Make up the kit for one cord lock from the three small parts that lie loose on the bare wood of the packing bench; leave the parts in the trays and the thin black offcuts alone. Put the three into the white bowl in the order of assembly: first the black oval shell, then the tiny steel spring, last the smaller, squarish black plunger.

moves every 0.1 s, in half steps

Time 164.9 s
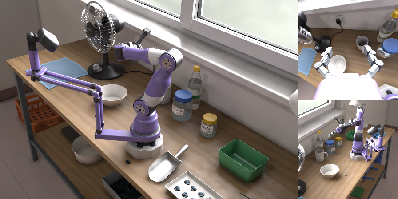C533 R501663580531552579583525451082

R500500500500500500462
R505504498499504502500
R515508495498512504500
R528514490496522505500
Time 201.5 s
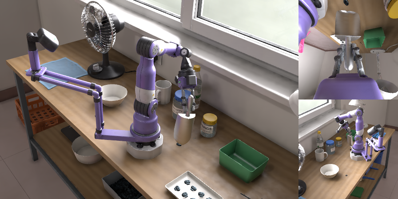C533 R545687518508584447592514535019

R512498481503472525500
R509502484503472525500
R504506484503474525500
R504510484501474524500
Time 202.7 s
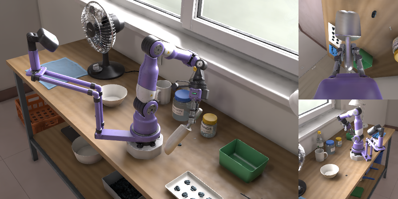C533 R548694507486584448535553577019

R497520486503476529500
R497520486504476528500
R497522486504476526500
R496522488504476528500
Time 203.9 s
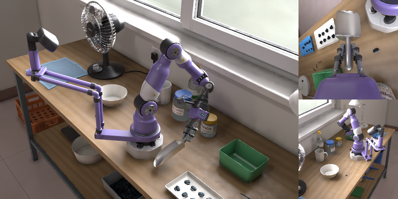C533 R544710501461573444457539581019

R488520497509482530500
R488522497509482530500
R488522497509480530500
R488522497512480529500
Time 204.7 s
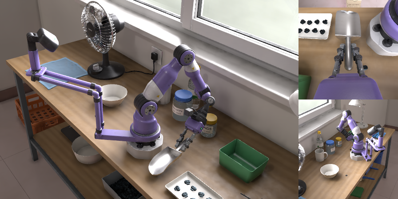C533 R538720499446560441425499567019

R492532494509488521500
R496528498505492513500
R498520499
R498512499502498501517
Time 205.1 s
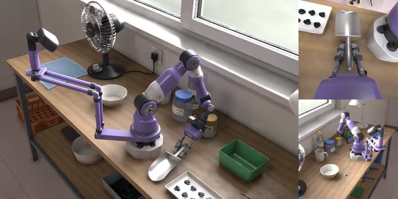C533 R537726498443556440422487561019

hold
R500500500500500500500
hold
R500500500
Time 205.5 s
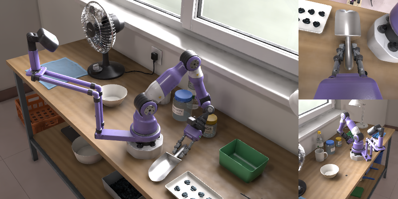C533 R537727498443556440422487561029

hold
hold
hold
R506484502501500498500
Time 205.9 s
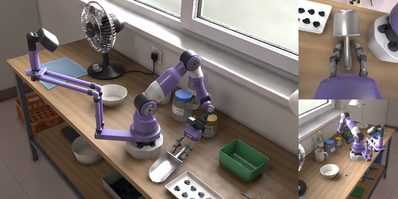C533 R537727498443556440422487561036

R513466510502500496500
R519458527507496488500
R523458544513494479500
R517472557517494475500
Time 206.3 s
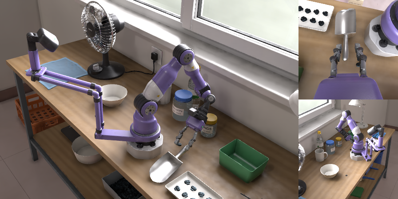C533 R541719504450564442419491559036

R509490562519494475500
R500508556517496479500
R495520548515496480500
R490528530513498484500
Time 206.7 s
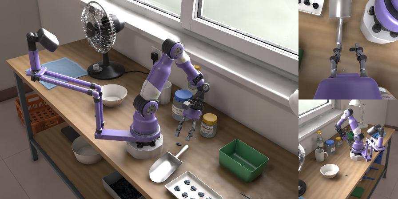C533 R542720516465578449416498554036

R486530514511500489500
R490522504507500494500
R496510500503500497500
R498504499
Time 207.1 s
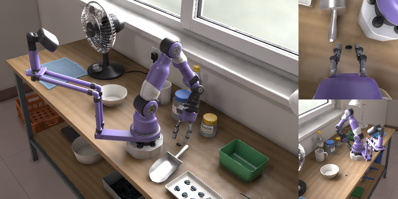C533 R539724518470583452416500554036

hold
hold
R500506500500490500500
R500514500500480500500
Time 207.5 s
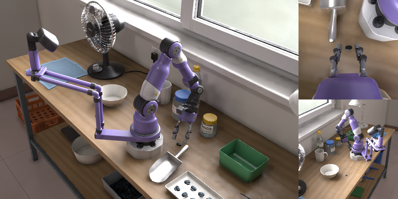C533 R539725518471583452414500551036

R498518499500480500500
R498518499500486500500
R500514500
R499508502500498500500
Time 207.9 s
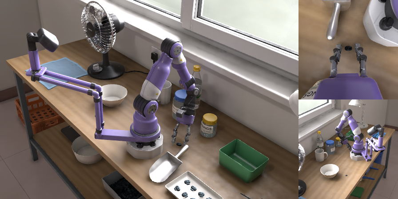C533 R539729517477583449409500542036

hold
R500502500
R501500498500500500483
R500500500
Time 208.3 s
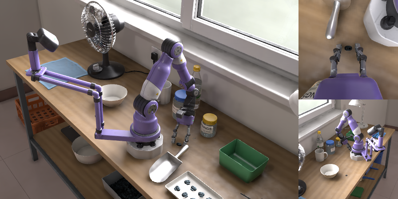C533 R539729518477583449409500541036

hold
hold
hold
hold
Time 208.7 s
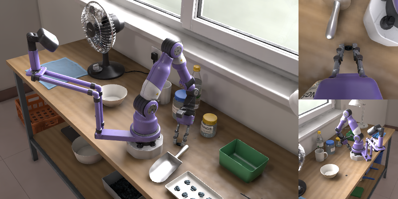C533 R539729518477583449409500541022

hold
R500500500500500500497
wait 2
R500488504500496500500
R498472510502490501500
R490460518502476501500
R483454525503462503500
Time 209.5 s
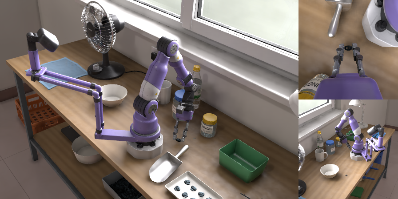C533 R538724520482583448405500533022

R477458534505446504500
R472468540506434507500
R472478547506430507500
R472484556504430506500
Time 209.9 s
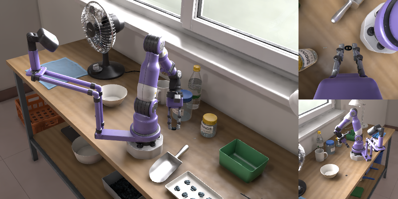C533 R533716529504585448401496486022

R470488561504430506500
R467490564506428507500
R464490565507428505500
R461492568507430505500
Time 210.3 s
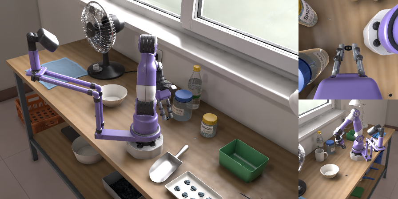C533 R525713543527587459423495437022

R456492568505430504500
R452492569506428502500
R446492568507428503500
R441492569506428502500
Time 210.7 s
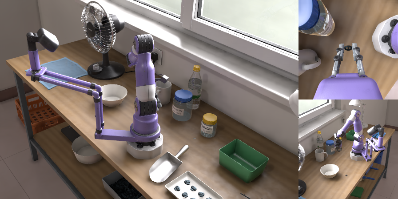C533 R515712557542589482466497406022

R437492569506428500500
R433492567507428499500
R430490564507428499500
R426488562505428498500
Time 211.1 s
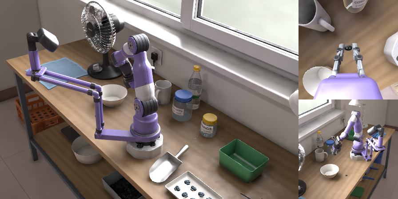C533 R502710570546588506513500401022

R422488563506428496500
R418490561507428494500
R414494560507428494500
R413498559507430494500
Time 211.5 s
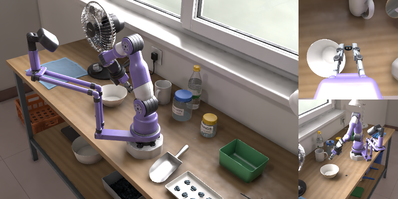C533 R485707583539586533562502421022

R422506552507440494500
R433512546505452493500
R449516535504466495500
R461518525503478497500
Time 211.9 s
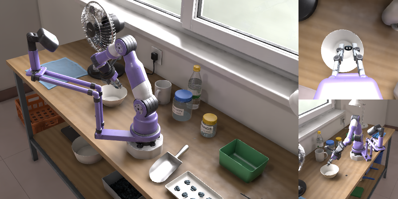C533 R468709595526582550589500454022

R475516518503486499500
R486510512502492501500
R493504506
R497502501
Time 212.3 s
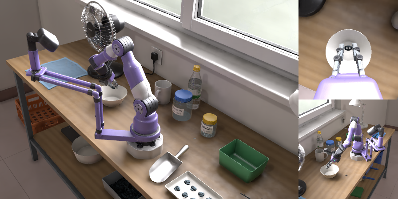C533 R464712597523582553592500460022

hold
hold
R499516502
R498536504
